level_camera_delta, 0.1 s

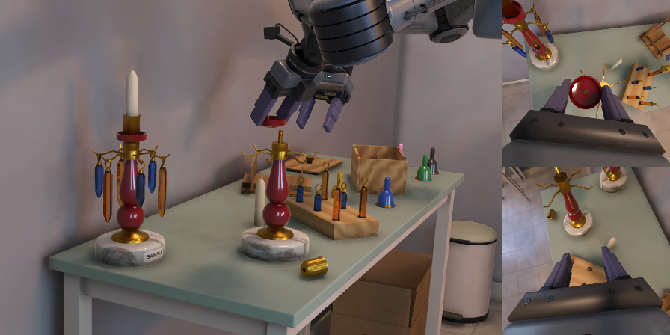R 152 281 1751, -34 78 -52, -84 0 54, 56. L 48 232 1513, -39 81 44, 74 0 67, 58. Base. Camera 518, 1 22 98, 100 -4 0

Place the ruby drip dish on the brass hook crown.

R500500500 L512500525500500500495 B500500500
